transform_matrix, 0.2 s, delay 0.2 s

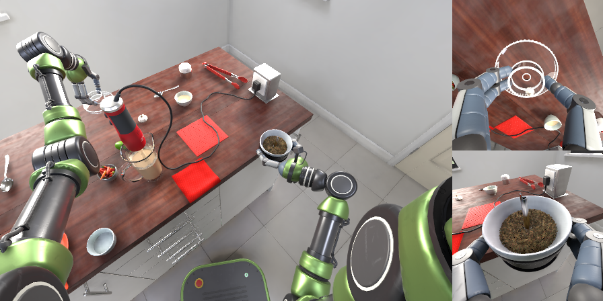R 481 -237 107, 93 20 -30, 21 -98 0, 98, tips 0 -58 145, 12 58 146, -12 57 147. L 791 397 150, 0 0 -100, 97 -24 0, 47, tips 0 32 145, 12 -32 146, -12 -33 146. Base. Head -9 56. Camera 105 -10 696, 55 -8 -83, -15 -99 0
right matrix: 0.296 0.206 0.933 0.481 0.066 -0.979 0.195 -0.237 0.953 0.003 -0.303 0.107; gripper: 0.098; thumb: 0.000 -0.058 0.145; index: 0.012 0.058 0.146; middle: -0.012 0.057 0.147
left matrix: 0.240 0.971 0.002 0.791 0.971 -0.240 0.001 0.397 0.002 0.002 -1.000 0.150; gripper: 0.047; thumb: 0.000 0.032 0.145; index: 0.012 -0.032 0.146; middle: -0.012 -0.033 0.146
base: 0.000 0.000 0.000
head: -0.149 0.979

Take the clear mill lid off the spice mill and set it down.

right matrix: 0.296 0.206 0.933 0.480 0.066 -0.979 0.195 -0.237 0.953 0.004 -0.303 0.108; gripper: 0.083; thumb: 0.000 -0.029 0.145; index: 0.012 0.034 0.147; middle: -0.012 0.033 0.146
left matrix: 0.240 0.971 0.002 0.796 0.971 -0.240 0.001 0.391 0.001 0.001 -1.000 0.077; gripper: 0.032; thumb: 0.000 0.007 0.137; index: 0.012 -0.010 0.139; middle: -0.012 -0.011 0.141
